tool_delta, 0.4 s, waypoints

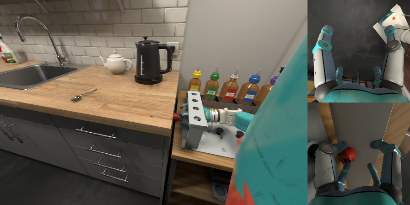R 143 355 430, -94 19 27, 6 -72 70, 68, tips 0 -41 123, 40 0 123, 0 41 123, -37 0 123. L -530 125 -26, 0 100 0, 68 0 73, 126, tips 0 73 123, 73 0 123, 0 -73 123, -73 0 123. Base. Head -47 33. Camera 416, 0 54 84, 100 0 0

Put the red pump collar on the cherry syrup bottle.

R497501494501501500501t500500500i500500500m500500500r497500500 L500500500 B500500500
